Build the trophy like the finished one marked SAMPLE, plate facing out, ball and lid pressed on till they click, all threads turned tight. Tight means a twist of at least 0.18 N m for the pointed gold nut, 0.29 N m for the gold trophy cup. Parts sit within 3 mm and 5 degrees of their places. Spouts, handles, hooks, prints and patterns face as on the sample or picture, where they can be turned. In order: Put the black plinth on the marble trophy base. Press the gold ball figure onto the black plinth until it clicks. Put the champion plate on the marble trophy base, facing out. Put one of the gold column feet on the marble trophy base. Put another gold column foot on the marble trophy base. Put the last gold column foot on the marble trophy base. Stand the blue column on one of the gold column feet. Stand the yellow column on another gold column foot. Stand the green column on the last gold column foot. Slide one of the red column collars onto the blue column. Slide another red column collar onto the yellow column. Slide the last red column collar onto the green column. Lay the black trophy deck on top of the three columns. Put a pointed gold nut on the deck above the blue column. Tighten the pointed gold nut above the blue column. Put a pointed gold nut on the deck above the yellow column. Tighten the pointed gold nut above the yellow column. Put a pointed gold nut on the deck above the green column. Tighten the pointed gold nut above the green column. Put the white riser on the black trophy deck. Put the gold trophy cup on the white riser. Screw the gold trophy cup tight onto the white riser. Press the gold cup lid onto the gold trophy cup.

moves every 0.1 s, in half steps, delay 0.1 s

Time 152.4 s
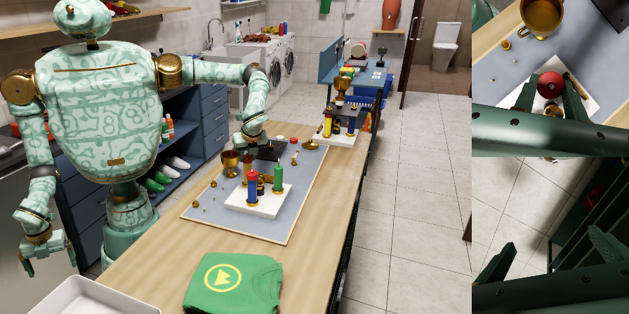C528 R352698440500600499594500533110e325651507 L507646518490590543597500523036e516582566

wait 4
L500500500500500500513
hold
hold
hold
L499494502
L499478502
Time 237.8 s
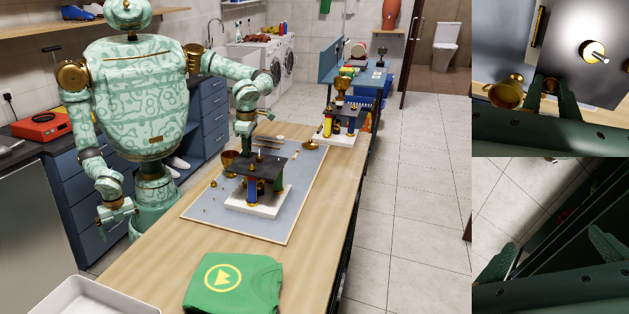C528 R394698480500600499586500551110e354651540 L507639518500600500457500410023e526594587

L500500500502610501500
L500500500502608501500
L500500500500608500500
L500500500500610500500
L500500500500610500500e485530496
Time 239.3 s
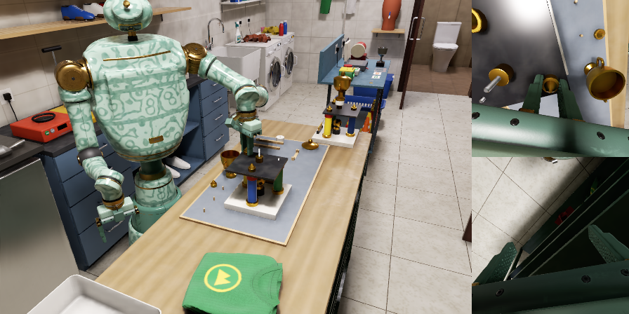C528 R394698480500600499586500551110e354651540 L507639518500600500429500570036e520606586

L500500500500394500500
L500498500500394500500
L500498500500394500500
L499498502500394500500e509482505
L499498502500394500500
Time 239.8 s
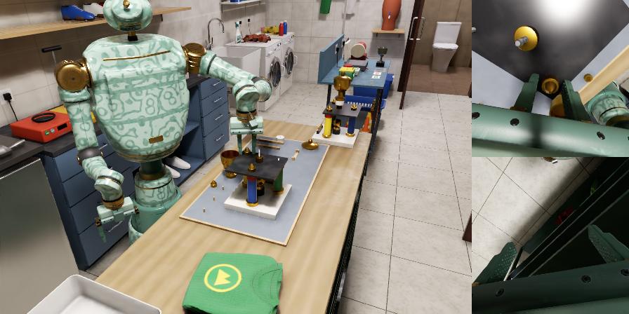C528 R394698480500600499586500551110e354651540 L507639517500600500402500480036e524599586

L502498501500394500500
L502498501498394499500
L499500502498394499500
L499500502500396500500
L500498500500396500500
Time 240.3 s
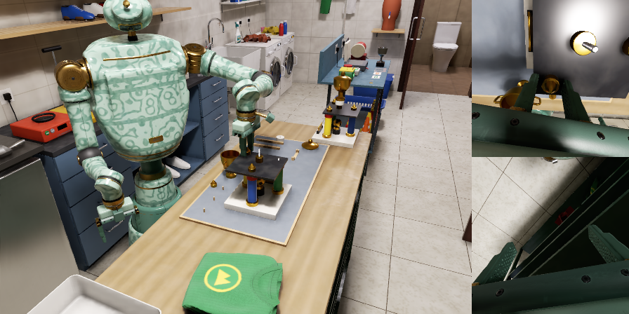C528 R394698480500600499586500551110e354651540 L507639518500600500462500408036e526593587

L500498500500394500500
L500498500500394500500
L500498500500394500500e503486500
L500498500500394500500
L499500502500394500500
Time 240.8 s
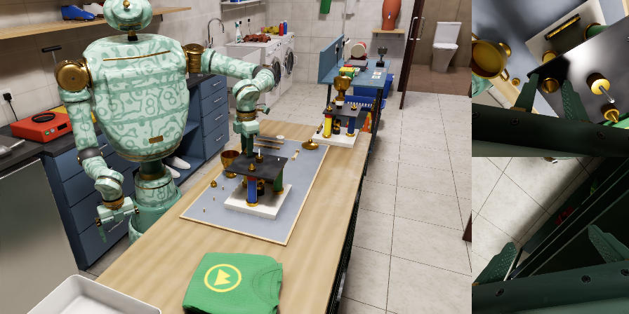C528 R394698480500600499586500551110e354651540 L507639518500600500555500416036e527588587

L499500502500394500500
L499500502500394500500
L500498500500396500500
L500498500500394500500
L500498500499394502500
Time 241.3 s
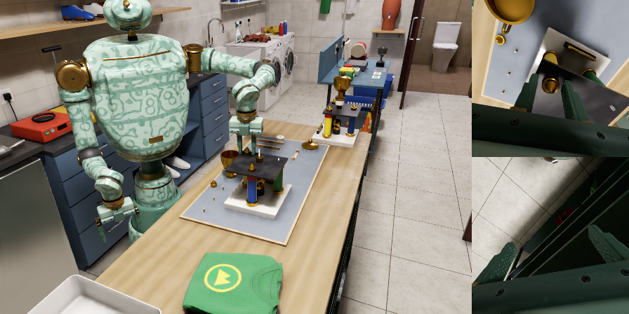C528 R394698480500600499586500551110e354651540 L507639518500600500600500498036e528582587

L500498500499394502500
L500498500500396500500
L499500502500394500500
L499500502500394500500
L499498502500398500500
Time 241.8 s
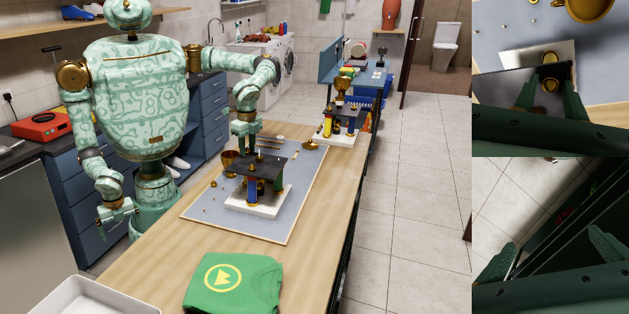C528 R394698480500600499586500551110e354651540 L507639518500600500566500576036e528578587

L500498500500416500500
L500498500500446500476
L500500500500512500500
L499500502500574500500
L499500502500604500500
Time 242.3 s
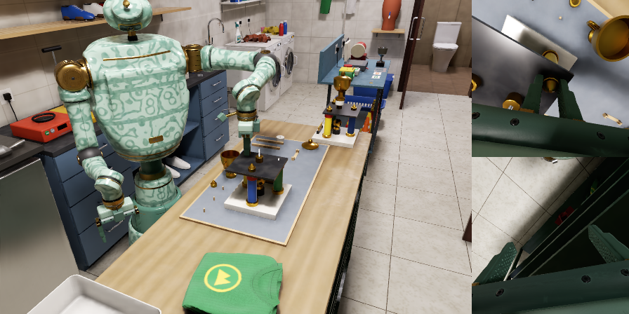C528 R394698480500600499586500551110e354651540 L507639518500600500525500597023e528576587

L499500502500610500500
L499500502500610500500
L499500502500610500500
L499500502500610500500
L499500502500610500500e497528500
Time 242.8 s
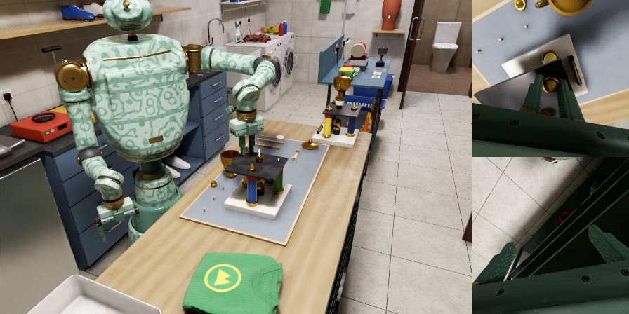C528 R394698480500600500586500551110e354651540 L507639517500600500592500540023e528580587

L499500502500610500500
L499500502500610500500
L499500502500610500500
L500500503500610500500
L500500503500610500500
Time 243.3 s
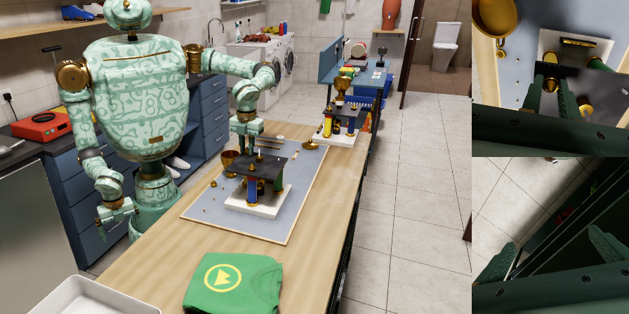C528 R394698480500600500586500551110e354651540 L507639517500600499576500436023e527587588

L502500501500610500500
L502500501500610500500
L502500501500610500500
L500500500500610500500
L500500500500610500500e491528498
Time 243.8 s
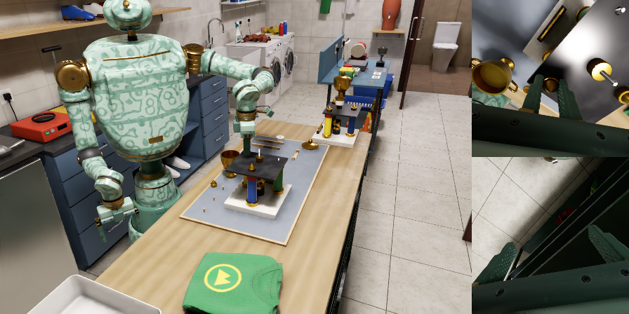C528 R394698480500600500586500551110e354651540 L507639518500600500486499401023e526592588

L500500500500610500500
L500500500500610500500
L500500500500610500500
L500500500500610500500
L500500500500610500500
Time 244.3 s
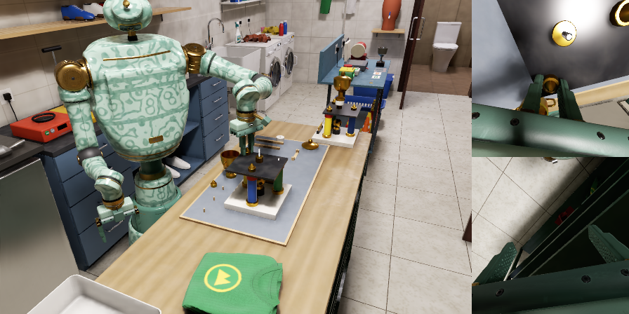C528 R394698480500600500586500551110e354651540 L507639518500600500409500460023e524599587

L500500500500610500500e487530494
L500500500500610500500
L500500500500610500500
L498500499500610500500
L498502499500602500500
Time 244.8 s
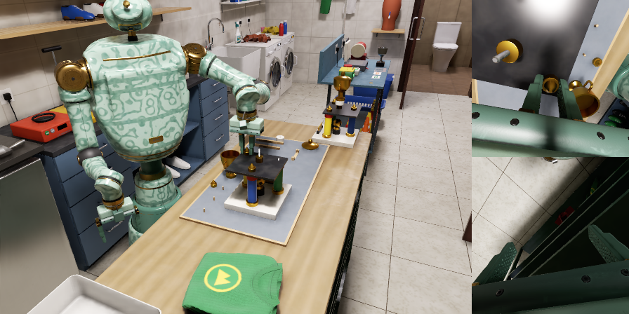C528 R394698480500600499586500551110e354651540 L507640518500600500412500548023e521604586

L497502500500566500500
hold
hold
hold
L497500500500456500513e502496501
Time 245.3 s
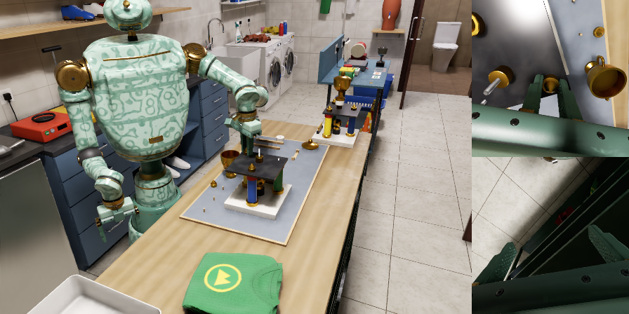C528 R394698480500600499586500551110e354651540 L507640518500600500445500583023e520607585

L497500500500412500500
L500500500500394500500
L502500501500394500500
L500500500498394499500
L499498502498394499500
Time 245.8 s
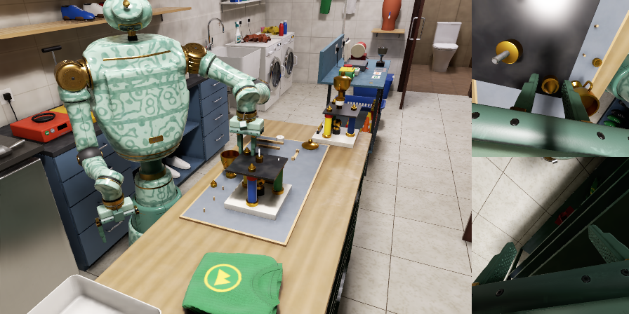C528 R394698480500600500586500551110e354651540 L507640518500600500404500529036e522603586

L499498502500394500500e509482502
L500498500500394500500
L500498500500394500500
L500498500500394500500
L499500502500394500500
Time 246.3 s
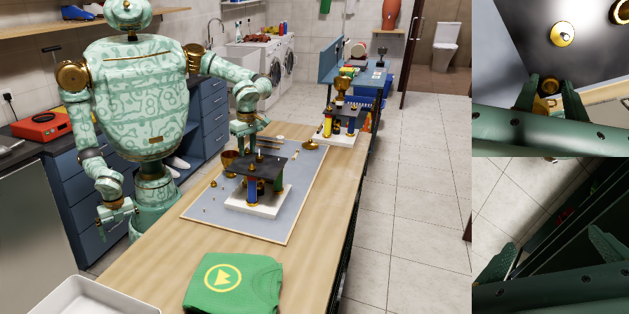C528 R394698480500600499586500551110e354651540 L507640518500600500429500429036e525595587

L500500500500394500500
L500498500500394500500
L500498500500394500500
L499498502500394500500
L499498502500394500500
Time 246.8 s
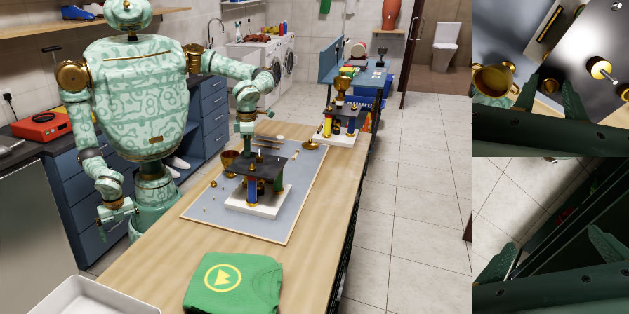C528 R394698480500600499586500551110e354651540 L507640517500600500519500402036e527589587

L500498500500394500500e503486500
L500498500500394500500
L500500500500394500500
L499500502500394500500
L499498502500394500500
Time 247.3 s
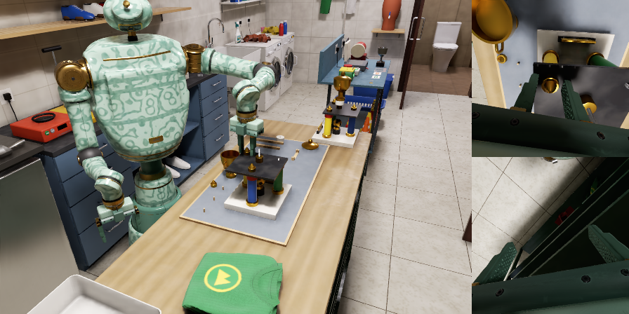C528 R394698480500600499586500551110e354651540 L507640517500600500592500461036e528585587

L500498500500394500500
L500498500500394500500
L500500500500394500500
L499498502500394500500
L499498502500394500500
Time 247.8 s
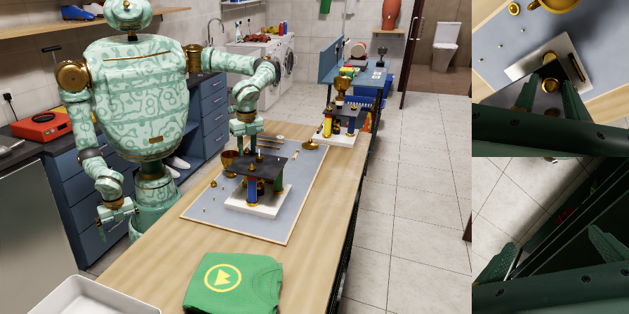C528 R394698480500600499586500551110e354651540 L507640518500600500589500546036e528580587

L500498500500394500500
L500500500499398502500
L499500502500414500500
L499500502500446500476
L500498500500512500500
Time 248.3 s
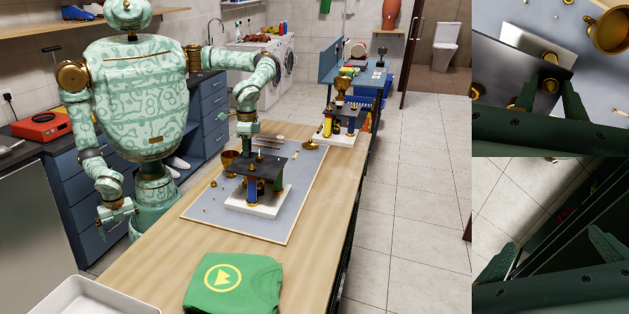C528 R394698480500600499586500551110e354652540 L507640518500600500517500599036e528575586

L500498500500574500500
L500498500500604500500
L500498500500610500500
L500498500500610500500
L500498500500610500500
